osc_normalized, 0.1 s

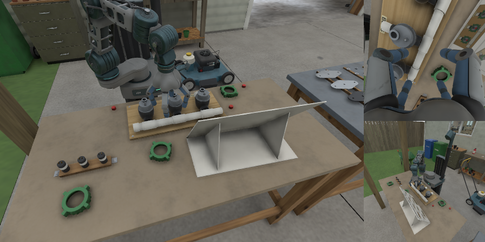R 446 98 151, -2 1 -100, 92 -39 -2, 106, tips 0 -62 157, 62 0 157, 0 63 157, -62 0 157. Base. Camera 1021 -12 647, -67 19 -72, 28 96 -1

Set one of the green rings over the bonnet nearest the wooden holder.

[0.096, -0.054, -0.043, 0.008, 0.002, 0.300, -0.32, 0.000, 0.000, 0.000, 0.000, 0.000, 0.000, 0.000, 0.000, 0.000, 0.000, 0.000, 0.000, 0.000, 0.000, 0.000]
